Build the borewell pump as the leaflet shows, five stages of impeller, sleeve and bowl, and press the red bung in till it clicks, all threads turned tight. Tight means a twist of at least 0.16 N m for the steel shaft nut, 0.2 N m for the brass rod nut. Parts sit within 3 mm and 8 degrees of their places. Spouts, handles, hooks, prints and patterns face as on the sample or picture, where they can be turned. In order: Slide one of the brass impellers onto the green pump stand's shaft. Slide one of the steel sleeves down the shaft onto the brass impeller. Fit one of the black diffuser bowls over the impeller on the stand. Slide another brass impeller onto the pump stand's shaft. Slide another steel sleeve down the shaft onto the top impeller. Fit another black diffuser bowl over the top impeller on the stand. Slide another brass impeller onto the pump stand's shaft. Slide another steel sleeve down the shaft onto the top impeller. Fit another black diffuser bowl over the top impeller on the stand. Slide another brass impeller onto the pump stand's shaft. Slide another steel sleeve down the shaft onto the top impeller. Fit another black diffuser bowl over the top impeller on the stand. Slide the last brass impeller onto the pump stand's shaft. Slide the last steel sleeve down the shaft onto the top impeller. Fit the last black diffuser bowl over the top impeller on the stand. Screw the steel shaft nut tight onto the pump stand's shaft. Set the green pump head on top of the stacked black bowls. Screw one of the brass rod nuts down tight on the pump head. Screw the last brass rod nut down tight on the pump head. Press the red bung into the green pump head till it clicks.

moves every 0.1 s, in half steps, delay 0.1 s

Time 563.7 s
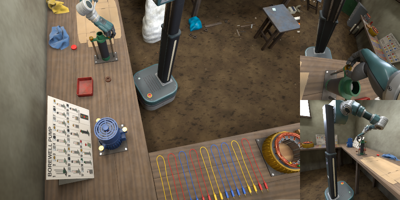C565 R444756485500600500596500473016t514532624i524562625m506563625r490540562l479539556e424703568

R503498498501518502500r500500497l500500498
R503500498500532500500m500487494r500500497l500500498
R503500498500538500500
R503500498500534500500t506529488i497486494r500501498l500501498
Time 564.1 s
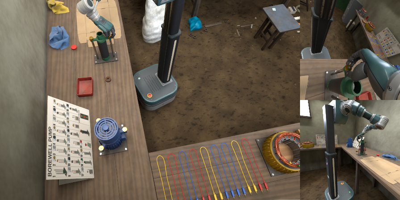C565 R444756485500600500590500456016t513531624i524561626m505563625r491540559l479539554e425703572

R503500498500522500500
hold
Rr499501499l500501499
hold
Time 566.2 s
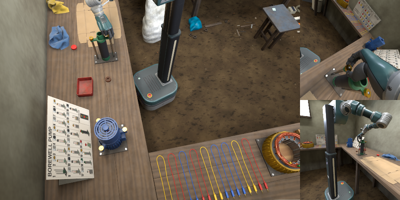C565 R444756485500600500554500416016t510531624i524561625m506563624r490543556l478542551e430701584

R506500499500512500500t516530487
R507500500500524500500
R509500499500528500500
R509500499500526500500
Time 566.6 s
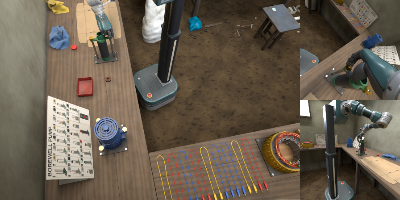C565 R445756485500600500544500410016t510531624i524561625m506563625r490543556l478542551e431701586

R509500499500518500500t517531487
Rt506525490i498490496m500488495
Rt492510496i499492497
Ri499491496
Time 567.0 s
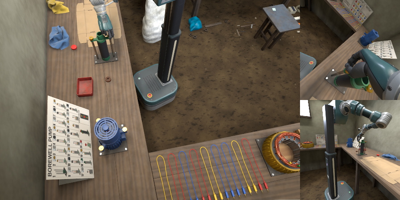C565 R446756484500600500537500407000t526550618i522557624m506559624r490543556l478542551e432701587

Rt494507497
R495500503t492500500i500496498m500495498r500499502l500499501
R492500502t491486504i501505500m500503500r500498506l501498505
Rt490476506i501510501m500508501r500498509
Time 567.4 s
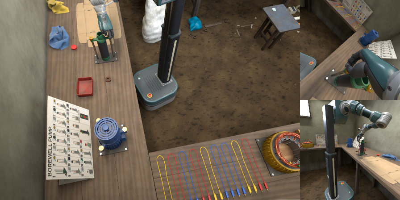C565 R446756484500600500537499407000t525550618i523559624m506561624r490542558l478541552e432701587

Rt489473506i501510501m500509501l500499504
Rt487472506
R490506499t486474505r500500502l500500502
Rt494491501
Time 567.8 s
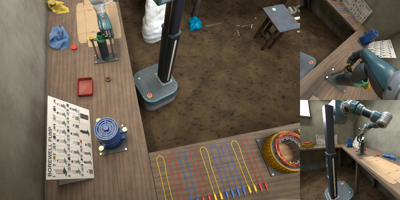C565 R444756485500600500536500407034t513520625i524569625m506569625r490541565l478540557e432701587

Rt501503500
Rt504508499m500499500r500500501l500500501
R504498500500494500500
R503500501500466500500
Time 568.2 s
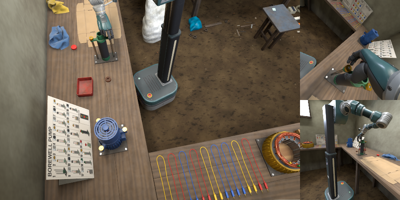C565 R445756485500600500538500407030t514523624i524569625m506569625r490540566l478540558e432701587

R500500500500434500500l501499501
R499500498500418500500
R501498497500414500500
R502498499500414500500
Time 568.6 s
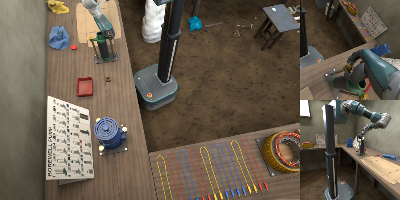C565 R444756485500600500579500439029t515524624i524569625m506569625r490540566l479539559e427701577

R502498499500418500500
R502500499500448500500
R502500499500480500500
hold
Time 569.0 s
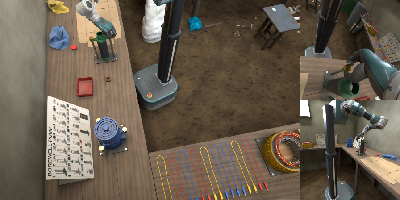C565 R444756484500600500596500473029t515524624i524569625m506569625r490540566l479539559e423702568

hold
hold
R503500498
Rt500504500i500496500m500496500
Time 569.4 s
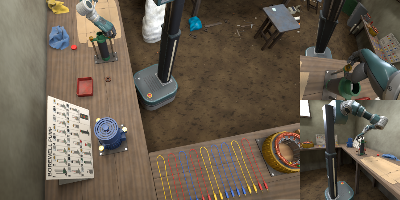C565 R444756485500600500596500473029t515524624i524569625m506569625r490540566l479539559e423702568

hold
Ri500496500m500495500
Rt500503500i500496500m500495500
Rt500503500i500496500m501500500
Rt500501500i500496500m500501500
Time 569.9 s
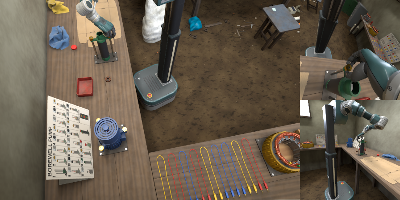C565 R444756485500600500596500473020t515529624i524563625m506565626r490540566l479539559e423702568

Rt500504499i499498500m500497499
Rt501514496i499494498m499490497r500500497l500500498
Rt502521493i498490496m499488495
Rm500489496r500500497l501500497
Ri498490497m500489496r500500497
Rr500500497l501501498
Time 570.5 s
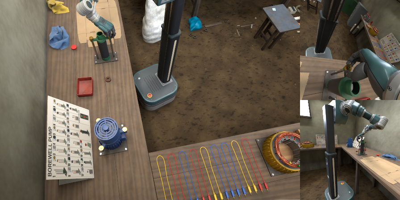C565 R444756485500600500596500473017t515531624i524562625m506563625r490540563l479539556e424703568

Rr500500497l500500498
Rt501519494r500500497l500500498
R503498498500508500500
R503500498500522500500r500501497l500501498
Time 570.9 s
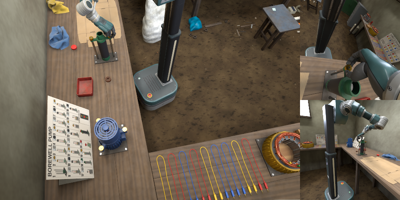C565 R444756485500600500596500471017t515531624i523562625m506563625r491540560l479539554e424702568

R503500498500534500500t501521493l500501498
R503500498501538502500t503524491i498489496m499487494e507490535
R502500496501532502500t504526490i498488496m499485494r499501498l500501499
Rt506528489m499484493l500501499
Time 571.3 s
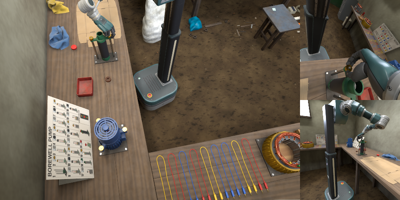C565 R444756485500600501586500450016t512531624i523560625m506564626r490541557l479540552e425701574

Rt507528489r499501499
Rt508528489r500502499l500501499
hold
R501500497498508501500
R501500497498520501500
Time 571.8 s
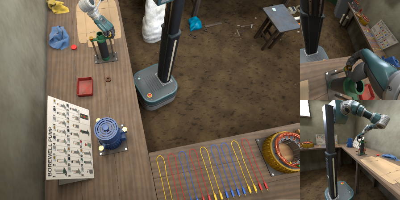C565 R444756485500600500585500447016t512531624i524560625m507564626r490543556l478542551e425701575

R502500496500528500500
R502500496500532500500t509528489m499483492
R501500497500526500500
R502498496500514500500
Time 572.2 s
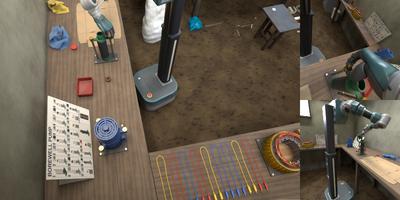C565 R445756485501600500573500432015t511531623i524559625m506563626r490543556l478542551e427701579

Rt511528489i497489496
hold
hold
R502500496499514503500t513528489
R502500496499526503500
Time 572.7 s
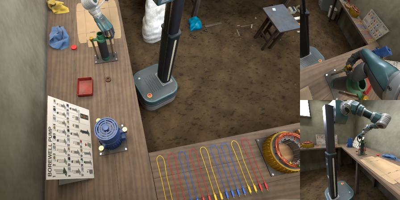C565 R445756485501600500571500430015t511531624i524560625m506563625r490543556l478542551e428701580

R502498496500532500500
R502498496500532500500
R501500497500522500500
Rt514529488
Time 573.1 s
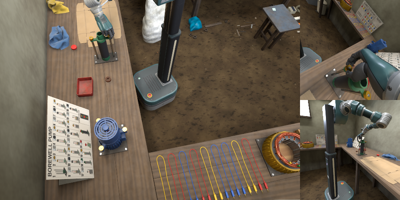C565 R445756485500600500555500417016t511531624i524559625m507563625r490543556l478542551e430700584

hold
hold
Rt508515496i499494498m499491497
Rt499500500i500499500m500499500
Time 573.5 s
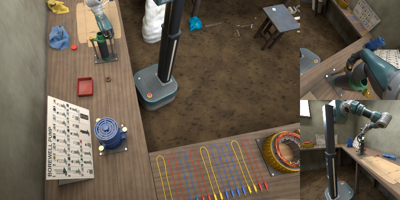C565 R445756485501600500554500416016t511530624i525559625m506564626r490543556l478542551e430700584

Rt500499500i500501500m500501500
Rt500499500i499502500m500502500
Rt501499500i499502500m500502500
Rt500498500i499502500m500503500
Rt502495500i500506500m500504500r500498504l500498503
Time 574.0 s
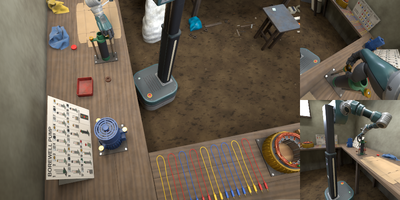C565 R444756484500600500554500416022t511528624i524563625m506566626r490543556l478542551e430700584

Rt503496500i499507499l500499503
Rt503498500i500505499r500498507l501498506
Ri500502500r500500504l501499503
Rt501501500r500500504
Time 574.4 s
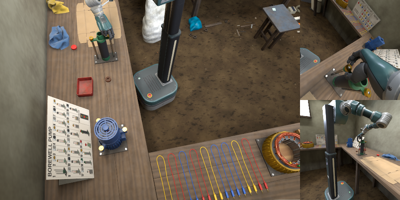C565 R444756485500600500554500416030t514524624i524569625m506569626r490541561l478540555e430700584

Rr500500502l500500502
R503498498501478502500i500499500r500500502
R502500499501440502500r500500502
R501500497500410500500l500500502
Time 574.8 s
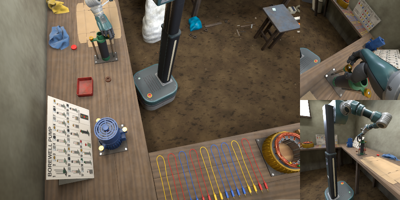C565 R444756485500600500562501422029t514525624i524569625m506569626r490541564l478540558e428701580

R501500497499398498500r500499501
R502498496499418498500r500499501
R504498500500458500500
R504498502
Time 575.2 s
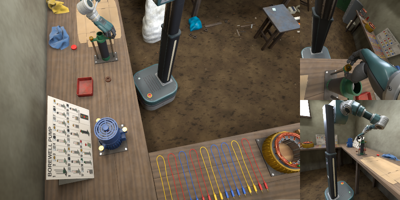C565 R444756484500600500596500472029t514525624i524569625m506569626r490540566l478540559e423702568

hold
R502498499500500500500
hold
hold
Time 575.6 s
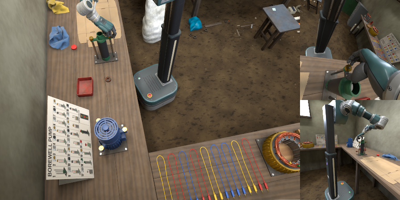C565 R444756485500600500596500473029t514525624i524569625m506569626r490540566l478540559e423702567

Rt501504500i500496500m500494499
hold
Ri500496500m500494499
Rt500503500i500496500m500495500
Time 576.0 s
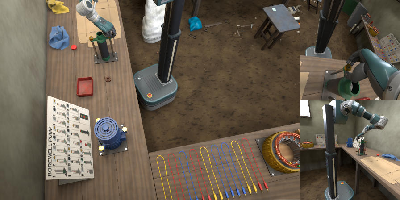C565 R444756484500600500596500473022t515528624i524565625m506564625r490540566l478540559e423702567

Rt500499500i500496500m500501500
R503500501i500495500m500501500
Rt501510498i499496499m500495498r500500499
Rt502521494i498491497m499489496r500500497l501500498
R502500499t502518495i498493497m499491497
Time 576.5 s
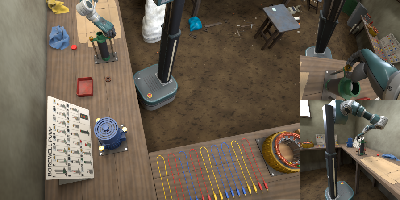C565 R444756485500600500596500473018t515530624i524563625m506563625r490540565l478540559e423702568

Rt501518495i498491497m499491497r500500497l501501497
Rt501518494m500490496r500500497
Rr500500497l500500498
Rr500500497l500500498
Rr500500497l500500498
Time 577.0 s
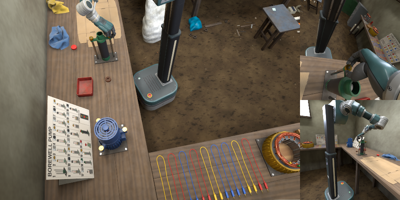C565 R444756485500600500596500473018t515530624i523563625m506563625r490540561l479540555e423702568

R503500498500508500500
R503500498500524500500r500501497l500501498
R503500498500536500500t501520493i499490496l500501498e507492531
R503500498501540502500t502523492i499489496m499488495l500501498
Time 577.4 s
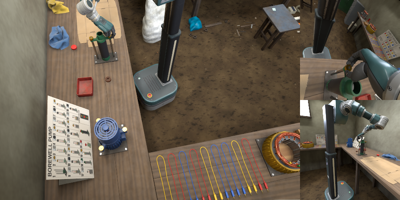C565 R444756485500600500592500460017t514530624i523562625m506563625r490541557l478541553e424702571

R502500496501530502500t503525490i498489496m499486494r499501499l500501498
R502500496500516500500t505526489m499485493
Rr499502499
Rt506526490
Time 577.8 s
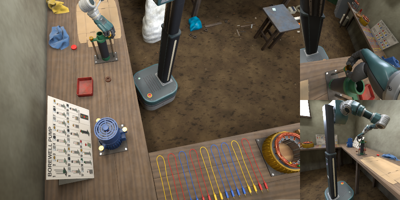C565 R444756485500600500585500448016t513531623i523560624m506563625r490543556l478542551e425701574

hold
R500498496500508500500
R500498496500520500500
R501500495499530503500
R501500495499534503500
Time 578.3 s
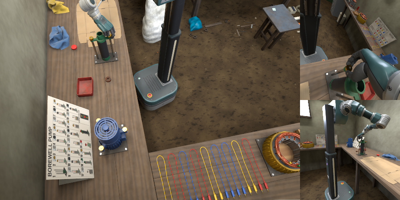C565 R445756485500600500579500439016t512531623i523560624m506564625r490543556l478542551e426701577

R500498496498526501500t508527490m499484493
R500498496500514500500
hold
hold
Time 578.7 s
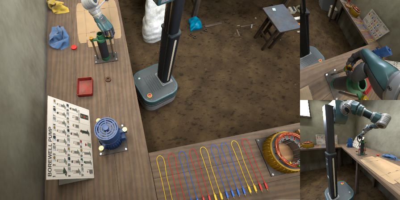C565 R444756485500600500572500430015t511531623i524560624m505563625r490543556l478542551e427701579

R502498496498514501500
R502498496498526501500
R502498496500534500500t510526489
R502498496500532500500
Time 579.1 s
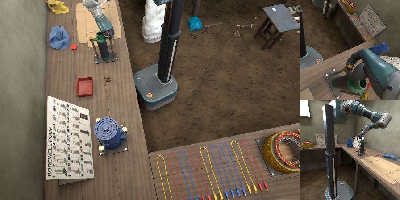C565 R445756485500600500561500421015t510531623i524560624m505563625r490543556l478542551e429700582

R502498496500522500500
Rt512527490
hold
hold
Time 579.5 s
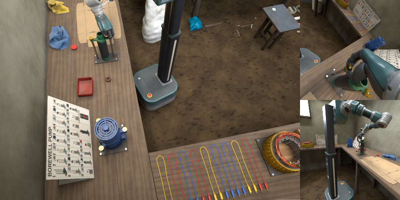C565 R445756485501600500554500416015t510531623i524560624m505563625r490543556l478542551e429700584

Rt511521493i498493498m500488495
Rt504507498i499498499m500496498
Rt500499500i500501500m500501500
Rt500499500i500502500m500501500
R501500497t500499500i500501500m500502500
Rt500499500i500501500m500503500
Rt501495500i500505500m500506500r500499501l500499501
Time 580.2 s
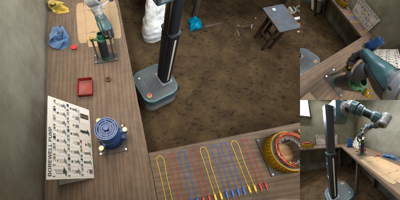C565 R444756484501600500554500416020t510528623i524563625m505564625r490543556l478542551e429700584

Rt503488500i500513500m500511500r500499502
Rt504485500i499518500m501515500r500498506l501498505
Rt504489500i499513500r500499504l501499503
Rl501498506
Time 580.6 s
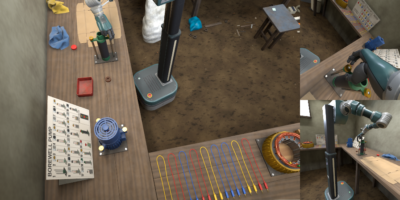C565 R444756484501600500553500415047t513516624i524577625m506578625r490541560l478540554e430700584

Rt501498501r500498503
Rr500498503l500499504
Rr500499503
hold
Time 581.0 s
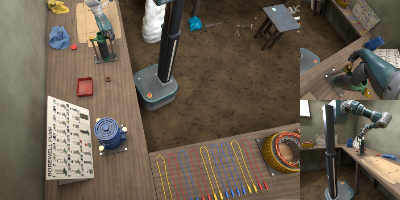C565 R444756484501600500553500415054t514512624i523581625m506582625r490539564l478539559e430700584

Rr500501501
Rr500501501
R504494500t501500500r500501501
R504488500r500501501
R503478501501500502500r500500501
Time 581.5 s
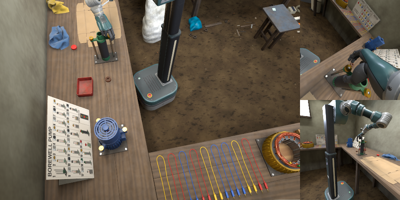C565 R445755485501600500554500416054t515512625i523581625m506582625r490540565l478539559e429700584

R499466503
R492452507500502500500
R483444515500504500500
R466446525500506500500
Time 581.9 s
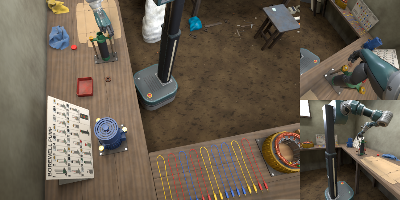C565 R442746486500600500552500415054t515512625i523581625m506582625r490540566l478539559e429696586

R451454534500508500500
R433470540500512500500
R420486541500514500500
R411506537501514502500
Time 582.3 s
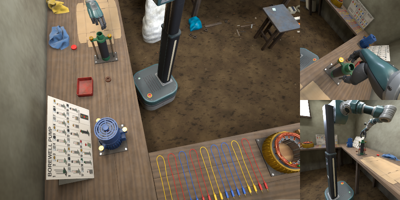C565 R429739494500600500545500411054t515512625i523581625m506582625r490540566l478539559e431689594

R407524532501516502500e507488515
R411542526500516500500e503498505
R413554522500518500500
R417564517501518502500
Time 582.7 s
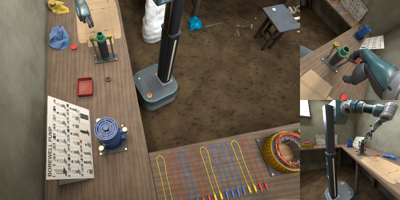C565 R410747500501600500535500406054t515512625i523581625m506582625r490540566l478539559e432689595

R421570512501520502500
R426576509501522502500
R428580508501524502500
R431582506501528502500
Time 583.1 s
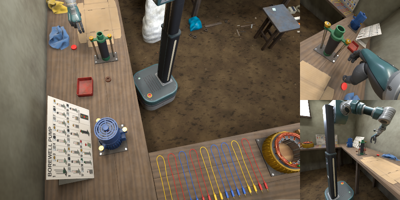C565 R393763503501600500520500402054t515512625i523581625m506582625r490540566l478539559e431695590

R433584505499530503500
R435584504499532503500
R434584500501532502500e492536451
R434580495501532502500
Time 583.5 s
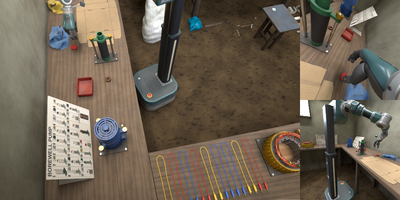C565 R379781504501600500498500400054t515512625i523581625m506582625r490540566l478539559e430703582

R435574493499530503500
R444562492499524503500
R453548491501518502500
R467532492501512502500
